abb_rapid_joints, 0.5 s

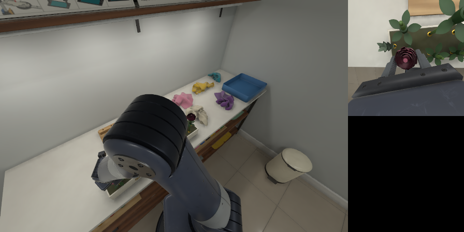R joints -67 34 105 -16 24 34, 255 400 135, 22 23 -95, 73 -68 0, 53. Torso joints 548. Base. Camera 19 144 774, 69 -8 -72, -11 -99 0
MoveAbsJ [-67.2,34.3,104.7,-15.8,24.5,33.6], vmax, fine, tool0;
g_MoveTo 53.3;
Set_torso [547.8];
Set_base [0.0,0.0,0.0];

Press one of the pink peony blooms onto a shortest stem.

MoveAbsJ [-67.1,34.0,104.7,-14.2,25.2,32.1], vmax, fine, tool0;
g_MoveTo 66.3;
Set_base [0.1,-0.1,0.0];
